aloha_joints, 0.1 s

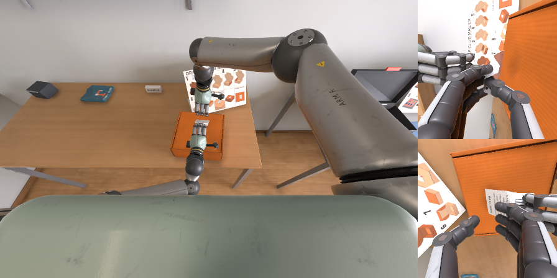R joints 96 -3 -114 60 -68 15 -16, 617 31 1064, 5 4 -100, -99 15 -4, 26, tips 0 -23 145, 23 21 146, 0 21 146, -23 21 147. L joints 13 22 -79 103 70 -24 12, 532 43 1025, 98 -8 -17, -16 2 -99, 0, tips 0 5 144, 23 0 144, 0 -8 147, -23 -2 145. Torso joints 914. Base. Head 0 60. Camera 122 1 1623, 49 0 -87, 0 -100 0
[0.233, 0.390, -1.370, 1.792, 1.217, -0.418, 0.202, 0.00, 0.000, 0.005, 0.144, 0.023, 0.000, 0.144, 0.000, -0.008, 0.147, -0.023, -0.002, 0.145, 1.670, -0.052, -1.991, 1.048, -1.187, 0.267, -0.278, 0.21, 0.000, -0.023, 0.145, 0.023, 0.021, 0.146, 0.000, 0.021, 0.146, -0.023, 0.021, 0.147, 0.914, 0.000, 0.000, 0.000, 0.001, 1.051]

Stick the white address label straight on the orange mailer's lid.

[0.229, 0.380, -1.374, 1.784, 1.210, -0.419, 0.203, 0.00, 0.000, -0.003, 0.141, 0.023, -0.001, 0.144, 0.000, 0.008, 0.139, -0.023, -0.002, 0.145, 1.661, -0.135, -2.036, 0.947, -1.198, 0.308, -0.347, 0.21, 0.000, -0.023, 0.146, 0.023, 0.021, 0.146, 0.000, 0.021, 0.146, -0.023, 0.021, 0.147, 0.914, 0.000, 0.000, 0.000, 0.001, 1.051]
